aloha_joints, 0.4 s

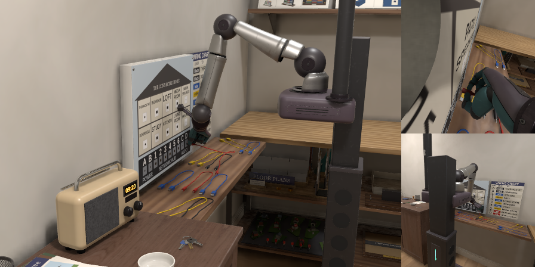R joints 1 69 10 98 82 -52 17, 556 -71 95, 43 -8 -90, -9 -100 4, 1, tips 18 35 106, 19 55 108, 6 45 63, -10 44 55, -22 42 50. Torso joints 865. Base. Camera -117 1757 624, 32 -92 -24, -94 -33 1
[0.010, 1.202, 0.178, 1.715, 1.428, -0.907, 0.294, 0.01, 0.018, 0.035, 0.106, 0.019, 0.055, 0.108, 0.006, 0.045, 0.063, -0.010, 0.044, 0.055, -0.022, 0.042, 0.050, 0.865, 0.000, 0.000, 0.000]

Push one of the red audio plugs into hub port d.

[-0.009, 1.221, 0.159, 1.702, 1.361, -0.921, 0.396, 0.00, 0.023, 0.055, 0.094, 0.023, 0.038, 0.095, 0.006, 0.045, 0.063, -0.010, 0.044, 0.055, -0.022, 0.043, 0.050, 0.865, 0.000, 0.000, 0.000]
